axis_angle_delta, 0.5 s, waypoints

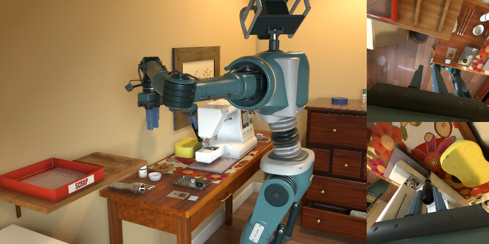R 517 -300 946, -29 -15 -95, 79 -60 -15, 25. L 358 328 1095, 1 0 -100, 1 -100 0, 24. Base. Camera -365 1397 1382, 48 -85 -21, -87 -49 -2

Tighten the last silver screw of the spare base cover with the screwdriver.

right position: -0.1 0.0 0.1; rotation: 0.29 0.15 0.95 62.7; gripper: 0.0
left position: 0.0 0.0 0.0; gripper: 2.5
base: 0.0 0.0 0.0
